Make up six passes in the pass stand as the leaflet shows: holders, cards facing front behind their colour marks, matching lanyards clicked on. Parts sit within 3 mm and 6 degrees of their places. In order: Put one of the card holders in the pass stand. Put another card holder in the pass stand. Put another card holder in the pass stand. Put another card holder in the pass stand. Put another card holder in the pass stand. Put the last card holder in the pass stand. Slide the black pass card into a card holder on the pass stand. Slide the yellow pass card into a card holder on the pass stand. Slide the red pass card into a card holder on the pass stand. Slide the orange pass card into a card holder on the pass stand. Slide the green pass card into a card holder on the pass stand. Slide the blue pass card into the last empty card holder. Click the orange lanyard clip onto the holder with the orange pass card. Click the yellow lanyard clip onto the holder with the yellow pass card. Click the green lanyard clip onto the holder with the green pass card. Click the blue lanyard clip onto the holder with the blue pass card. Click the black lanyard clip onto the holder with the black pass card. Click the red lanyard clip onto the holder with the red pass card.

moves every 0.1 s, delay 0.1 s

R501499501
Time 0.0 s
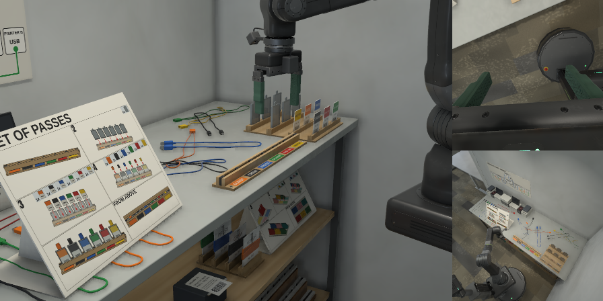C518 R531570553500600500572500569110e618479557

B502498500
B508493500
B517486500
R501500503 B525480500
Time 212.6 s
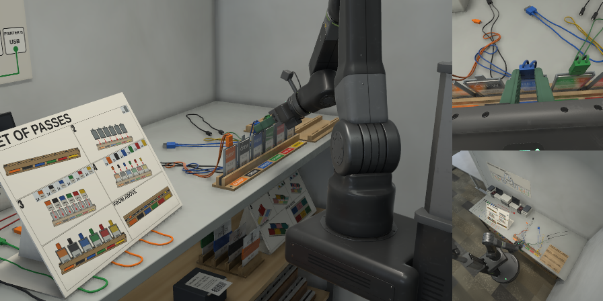C518 R524599615429556543551499586023e571480552

hold
hold
hold
hold
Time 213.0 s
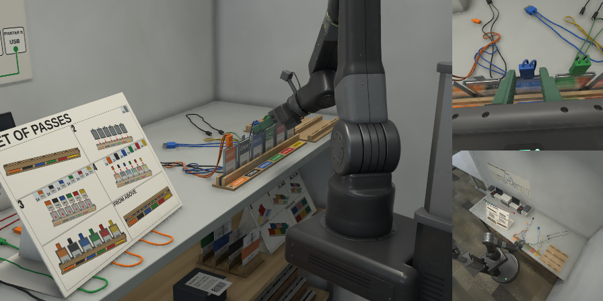C518 R524599615429556543551499586034e571480552

hold
hold
hold
hold
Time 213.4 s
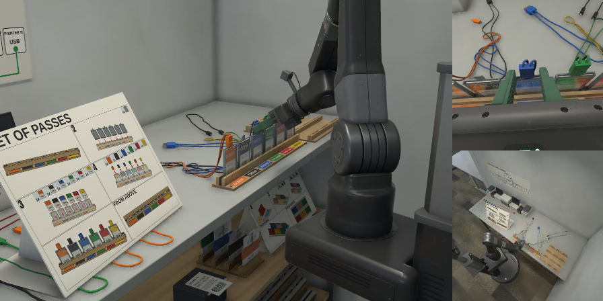C518 R524599615429556543551499586034e571480552

hold
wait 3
R508492495498501500500
R515485492495503501500
R510480495492507503500
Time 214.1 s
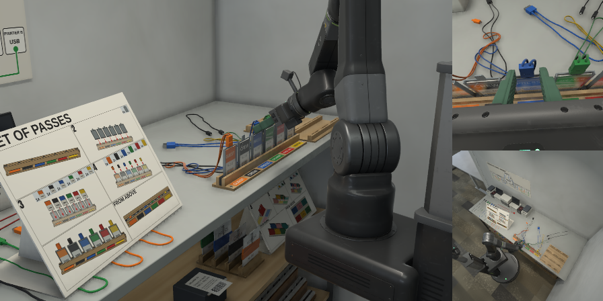C518 R525598615429556542551500586034e572479550

R501480502488510505500
R494483507486510505500
R491487510485510505500
R488491510485510505500
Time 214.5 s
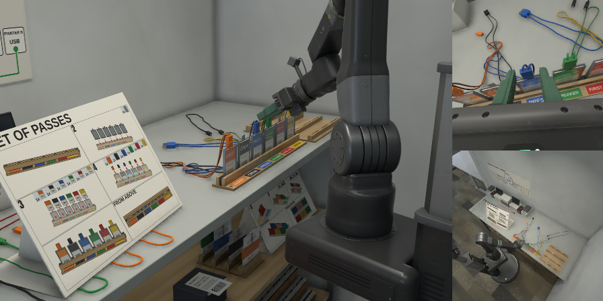C518 R526589615431559541562520576034e572477537

R485493511485510505500
R482496511485510504500
R481499512485511504500
R479501512485511504500
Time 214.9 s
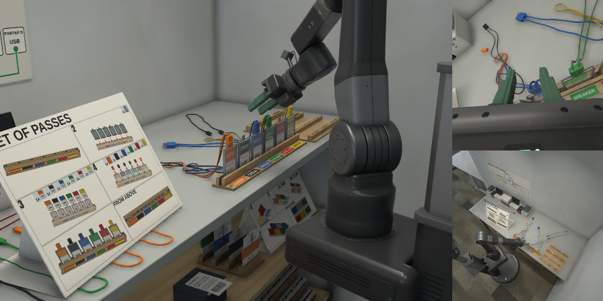C518 R520587620433563538570538561034e571477538

R477503511485510504500
R476505510485510504500
R476506510486510503500
R475507510486511503500
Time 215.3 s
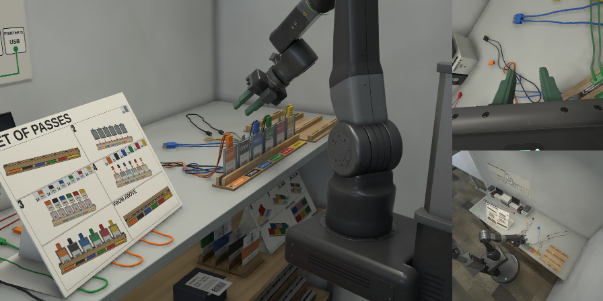C518 R509589625435569532576555536034e564479546

R474507509485511503500
R473508508485511503500
R473509508486511502500
R473510508486512502500
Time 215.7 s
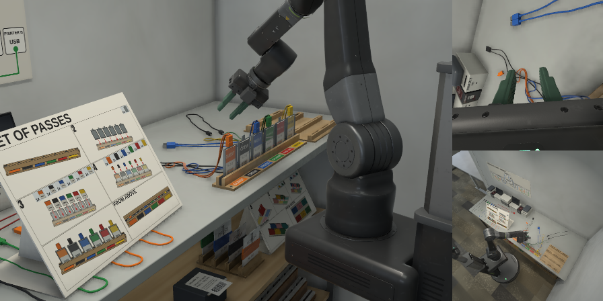C518 R497592630437573527577563509034e556482554

R473510507486512502500
R473509505486512502500
R473509505486512501500
R473509505487513501500
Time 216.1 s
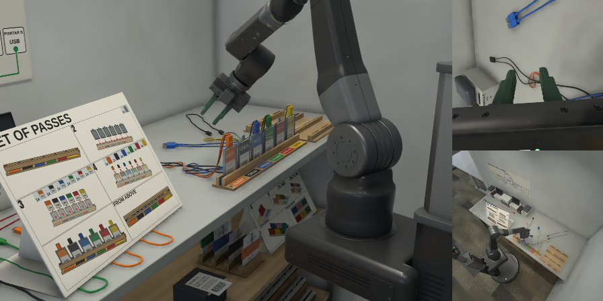C518 R485597633440577522575563481034e547486560

R472509504487513501500
R472508503487513501500
R472507503488514500500
R472507503488514500500
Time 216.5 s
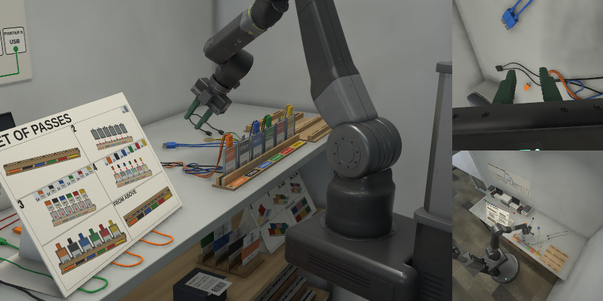C518 R472601635444581517568557455034e538491564

R472507502488514500500
R473507503489514500500
R472506502489515500500
R472506502489515500500
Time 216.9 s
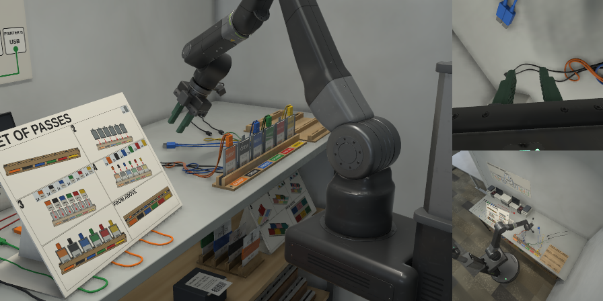C518 R461604636448584514558548434034e532495567

R472506501490515499500
R472507501490515499500
R472507501490515499500
R473506501490516499500
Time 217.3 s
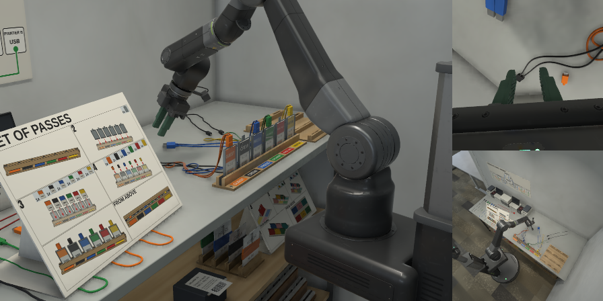C518 R447608637453587511539533414034e520504570

R473506500491516498500
R473507500491516498500
R473508500492516498500
R473508500492516498500
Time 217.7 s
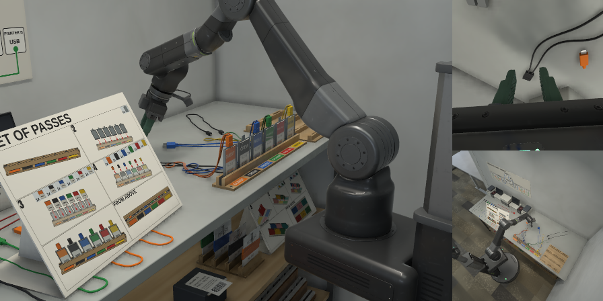C518 R435611638458590509517518403034e511512571

R473508499492517498500
R474508499492517499500
R475507499493516499500
R478506499494514498500
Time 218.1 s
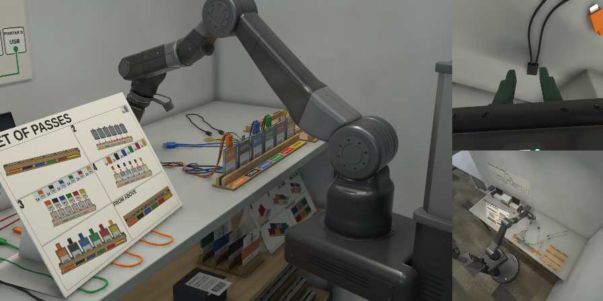C518 R423615637463593508493506400034e502522572

R483504499495511498500
R491502499498506500500
hold
hold
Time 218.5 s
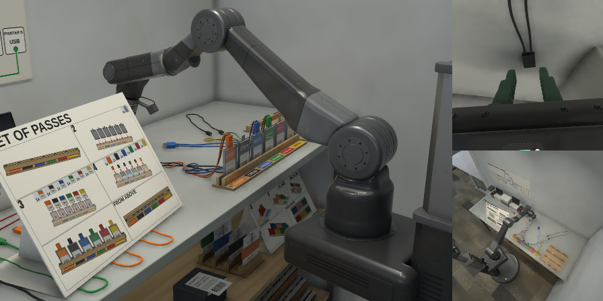C518 R416617637467594508479501402034e498527572

R501498500500500500500
R501499500
hold
hold
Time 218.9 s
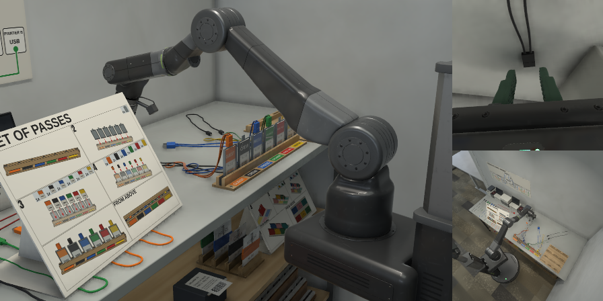C518 R416617637467594508479501402034e498527573

hold
hold
R502498500
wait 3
R500509498499498500500
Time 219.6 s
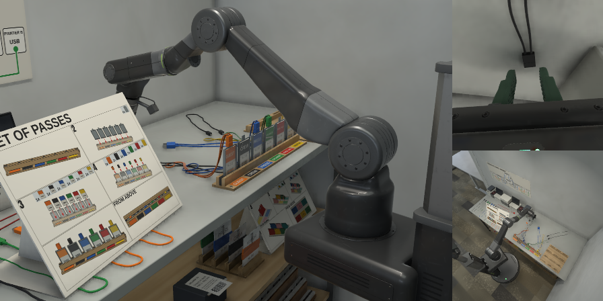C518 R416617637467594508479501402034e498526573

R498518497499497500500
R498521498
R500517498
R502509499
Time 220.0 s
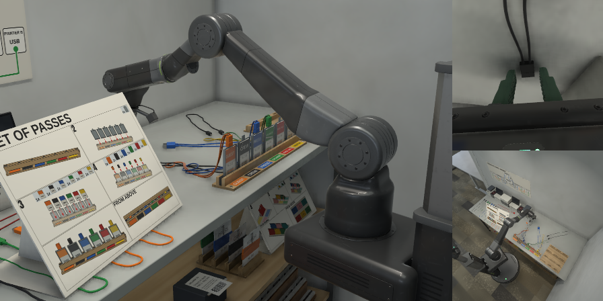C518 R415625636467594506482500402034e496531574

hold
hold
hold
R501499500500500500466
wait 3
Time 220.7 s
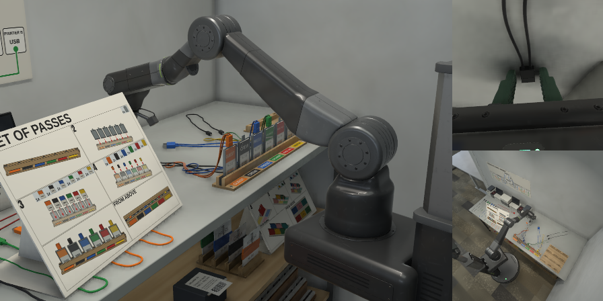C518 R416626636467594506482500402034e496531574

hold
hold
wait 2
R502488500501496501500
R504477500501492503500
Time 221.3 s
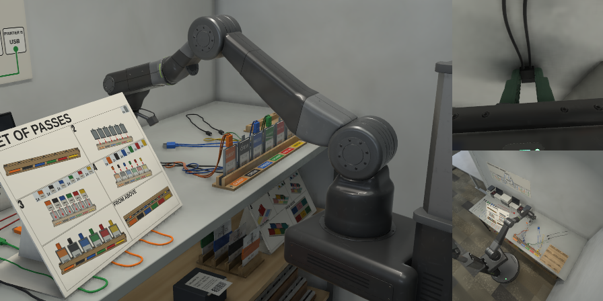C518 R416626636466594506483500401020e497530574

R507474501502488504500
R509478502503484505500
R510480501504482505500
R511480500504482506500
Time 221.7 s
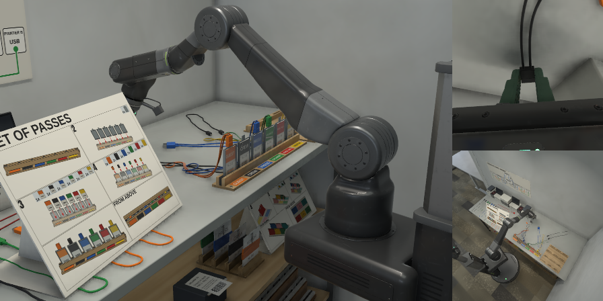C518 R418616637460591502503503400020e502523574

R510479499504483506500
R511480499505483506500
R511480497506483507500
R513481497506483507500
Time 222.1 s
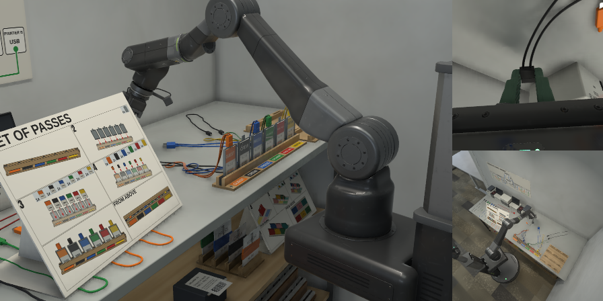C518 R423607637451587497529512405020e509516575

R513481497506483507500
R513482496507484507500
R514482495507484507500
R514482494508484507500
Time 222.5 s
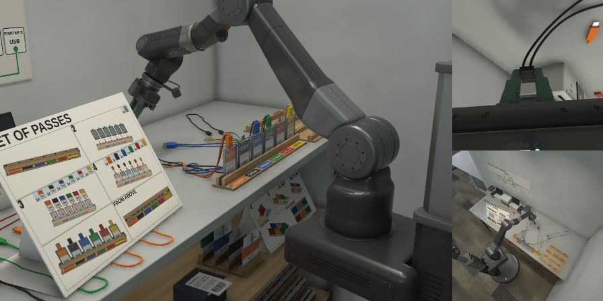C518 R427600636444583493547524415020e514511574

R514483494508485507500
R515484493509485508500
R516485492509485508500
R517485492509486508500
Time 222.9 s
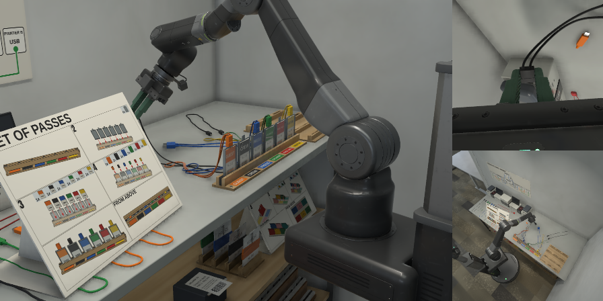C518 R434592633436576489563543435020e523503573

R516485491510486508500
R517486491511487509500
R518487490511487509500
R519487490511487508500
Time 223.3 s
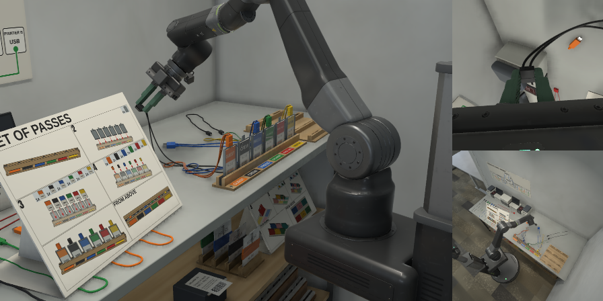C518 R442586629429569487567560456020e531497570

R519488490512488508500
R519489490513489509500
R520490489513490509500
R520490489513490509500
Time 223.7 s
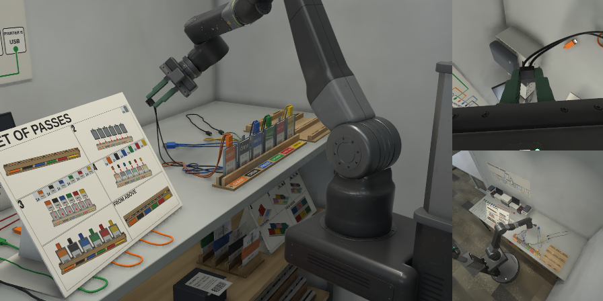C518 R449582626424563486564573478020e537493568

R521491489514491509500
R522492489515491509500
R522493488515492508500
R522494488515493508500
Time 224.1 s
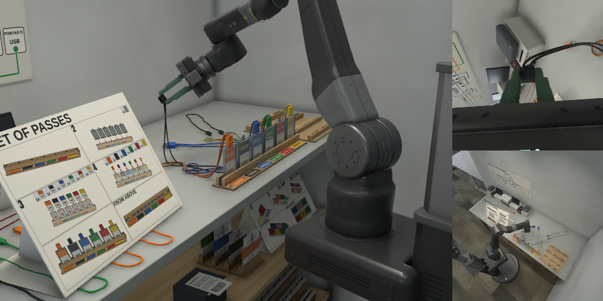C518 R458578621417555487555584503020e545489564

R523494488516494508500
R524496489517495507500
R524497488518496507500
R524498488518497507500
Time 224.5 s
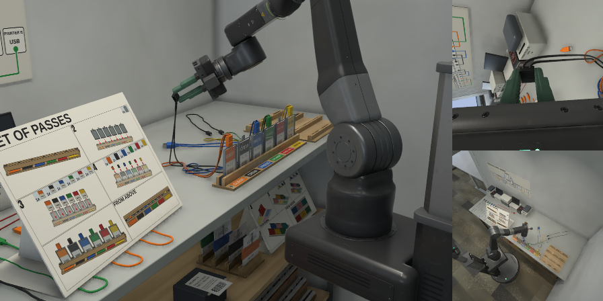C518 R469576616411546493542585532020e554484558

R525499488518497506500
R525500489518498505500
R525501489518500504500
R525503489518501503500
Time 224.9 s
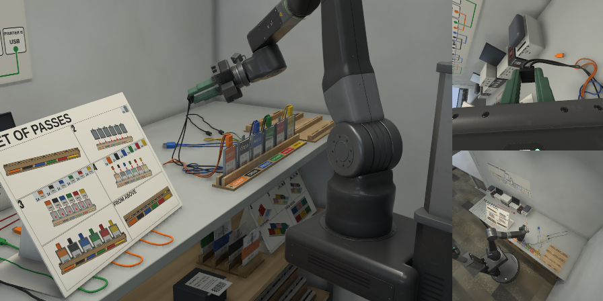C518 R480576611408538502533576555020e560481553

R525504489519501502500
R525505490519502502500
R525507491519503500500
R525509490518504499500
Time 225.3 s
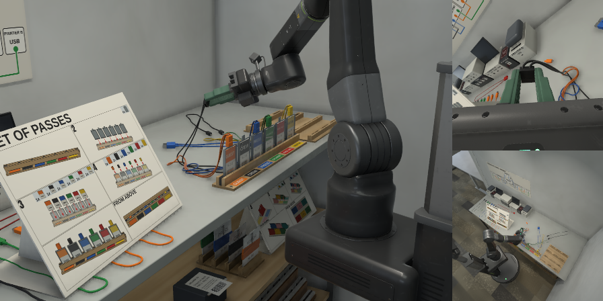C518 R491578607407532515533559574020e565480549

R524510490518504498500
R524511491518505496500
R523513491518505494500
R523515491517505493500
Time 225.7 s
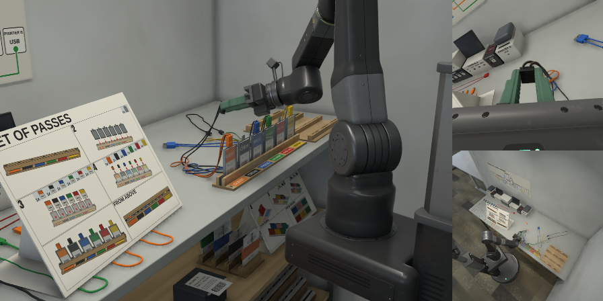C518 R502583603410530530540535584020e569479549

R522517492516505491500
R520518492515505490500
R516518492512504490500
R512515494509503492500
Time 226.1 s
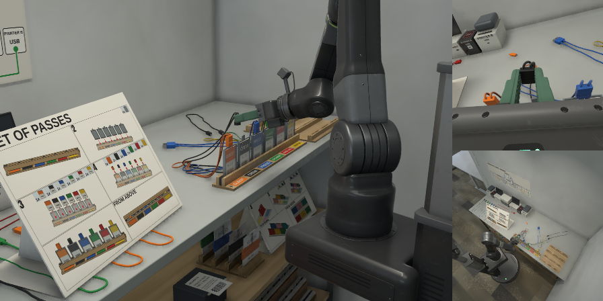C518 R511590600417533544550509586020e570480552

R507508496505502495500
hold
hold
R499500500
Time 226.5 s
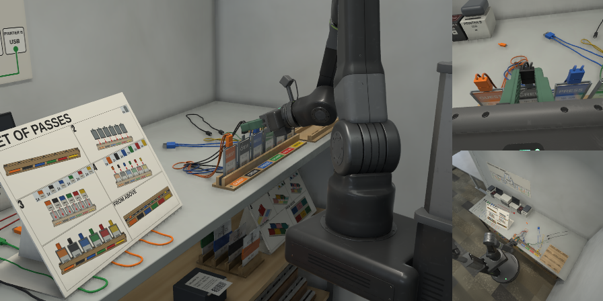C518 R514593599420535549552500585020e571480554

hold
R500500500501500500500
hold
hold
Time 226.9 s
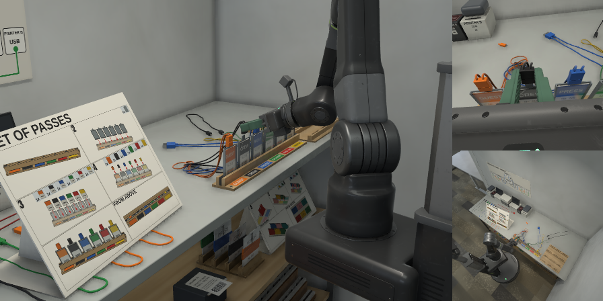C518 R514593599420535549552500585020e571481555

R498501500500499501500
R497503501501498501500
R498506501
R500507500
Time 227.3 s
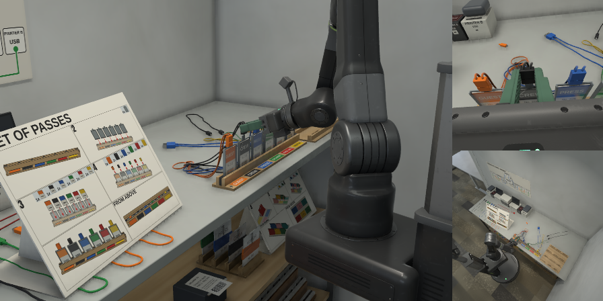C518 R513594599419533548550499586020e570482559

R500507499
R500507499
R500506499
hold
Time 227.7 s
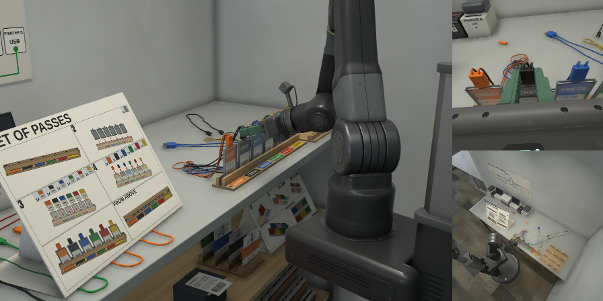C518 R513597599419533548550499586020e570485566

R500503499
R500502499
R500499499
R500496499
